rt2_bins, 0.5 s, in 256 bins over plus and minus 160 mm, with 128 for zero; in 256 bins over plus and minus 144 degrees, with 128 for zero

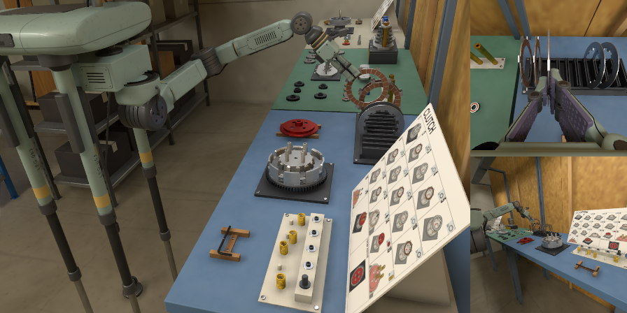R 817 403 192, 71 1 -71, 1 -100 0, 2. Base. Camera 834 -919 605, -29 82 -49, 95 29 -8

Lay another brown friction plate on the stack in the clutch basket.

0 53 100 151 116 129 128 255 128 128 128
